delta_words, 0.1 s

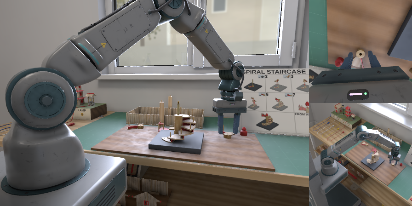R 277 235 736, 0 100 1, -100 0 -3, 46. Base. Camera 272, 0 17 99, 100 1 0

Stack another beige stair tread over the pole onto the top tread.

R down 14 B500500500
